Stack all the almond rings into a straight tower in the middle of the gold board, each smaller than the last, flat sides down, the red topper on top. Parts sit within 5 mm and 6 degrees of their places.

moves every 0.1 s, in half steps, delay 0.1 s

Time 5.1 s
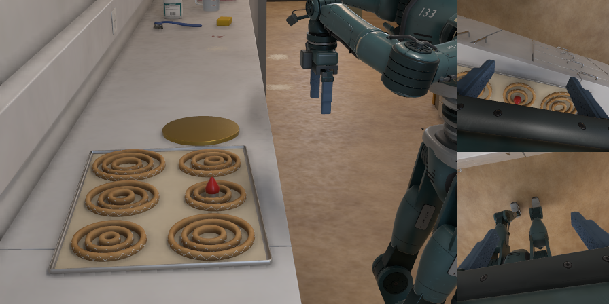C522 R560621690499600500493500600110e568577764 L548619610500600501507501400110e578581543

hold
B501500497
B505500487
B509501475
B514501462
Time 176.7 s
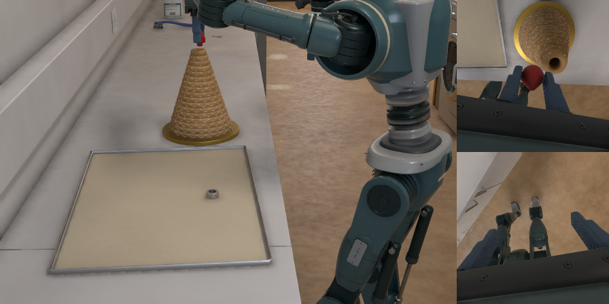C522 R565621740499600500557500582110e619577792 L477604719501600499520500598033e493568650

L495522524
hold
hold
hold
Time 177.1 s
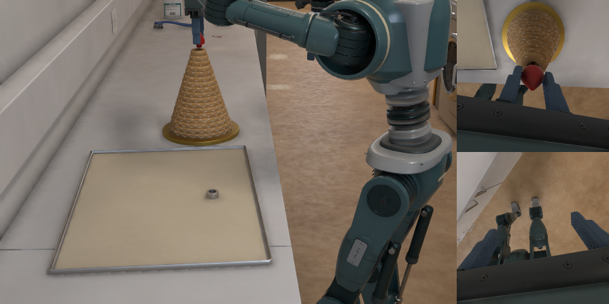C522 R565621740499600500557500582110e619577792 L477607724500600500519500598033e494569652

L498500500
L496502500
L496506500
L498510500
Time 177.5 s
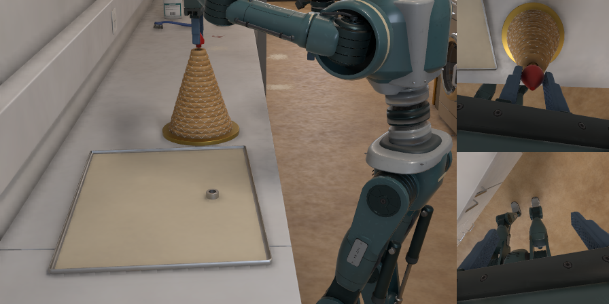C522 R565621740499600500557500582110e619577792 L476607724500600500519500598033e494569652

L500510500
L500510500
L500512500
L500512500
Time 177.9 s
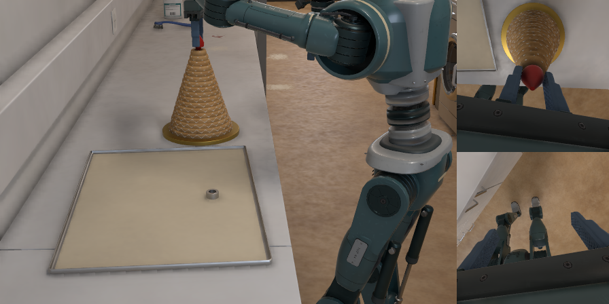C522 R565621740499600500557500582110e619577792 L476610724500600500520500598033e494570652

L498508500
hold
L500500500
hold
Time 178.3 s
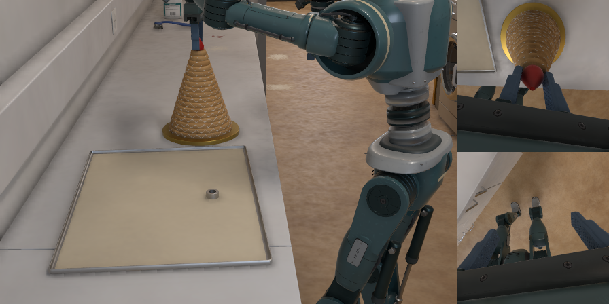C522 R565621740499600500557500582110e619577792 L476611724500600500519500598033e494571652

hold
L500500500500498500523
hold
hold
hold
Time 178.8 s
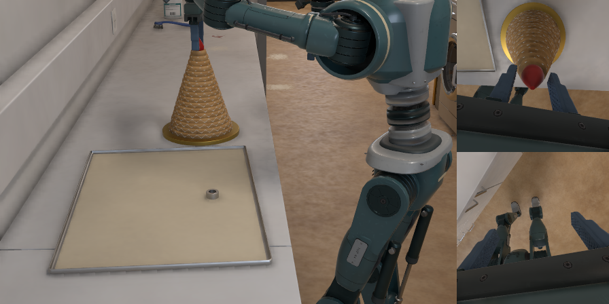C522 R565621740499600500557500582110e619577792 L476611724500600500519500598056e494571652

hold
hold
L500490500
L500474500
L500458500
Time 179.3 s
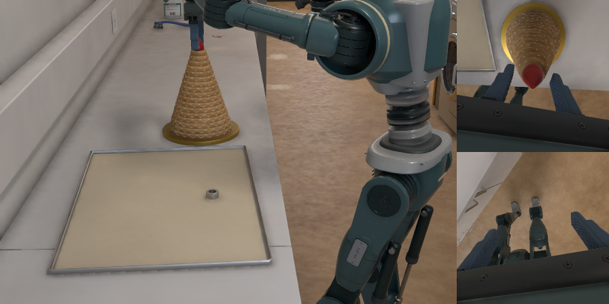C522 R565621740499600500557500582110e619577792 L476609724500600500519500598056e494570652

L502450500
L502450488
L505460464e493474466
L508472440e484470434
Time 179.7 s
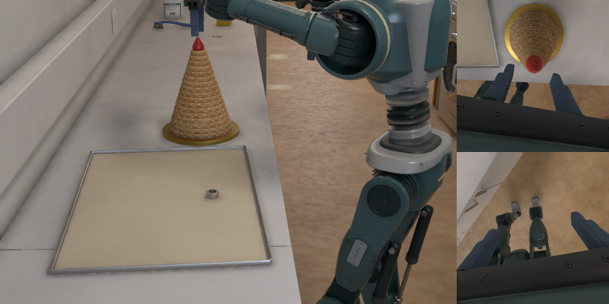C522 R566621740499600500557500582110e619577792 L476599720500600500519500598056e495564650

L510484420e480476413
L512490412500500500500e484478404
L512494408e489484402
L512498410
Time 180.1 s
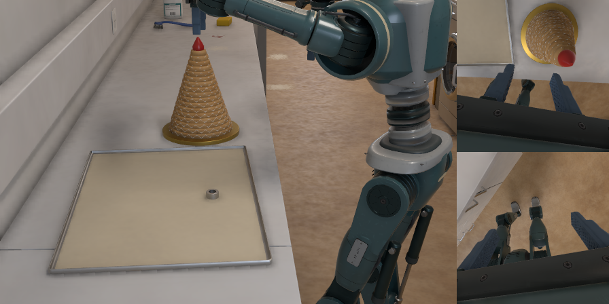C522 R565621740499600500557500582110e619577792 L479596702500600500519500598056e491559630

L512500412
L512500422
L508500440
L505502462
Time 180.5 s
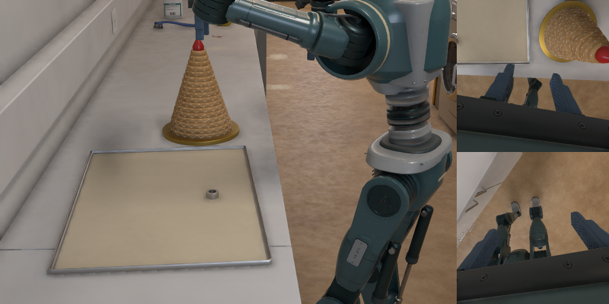C522 R565621740499600500557500582110e619577792 L481596686500600501519499598056e490561614

L502502484
hold
hold
hold
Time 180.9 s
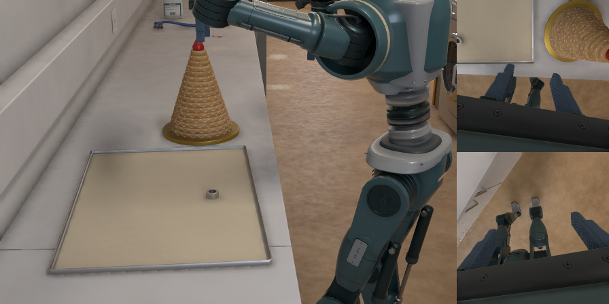C522 R565621740499600500557500582110e619577792 L481596684500600500519500598056e491561612

hold
hold
hold
hold
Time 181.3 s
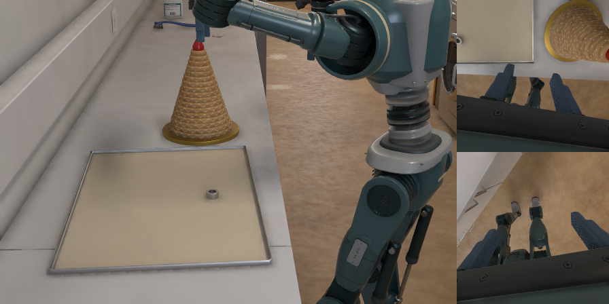C522 R565621740499600500557500582110e619577792 L481596684500600500519500598056e491561612

hold
hold
hold
hold
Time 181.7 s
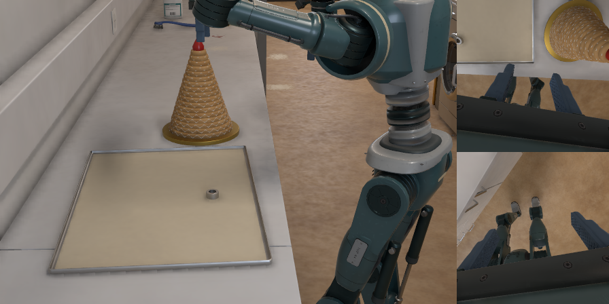C522 R565621740499600500557500582110e619577792 L481596684500600500519500598056e491561612

done
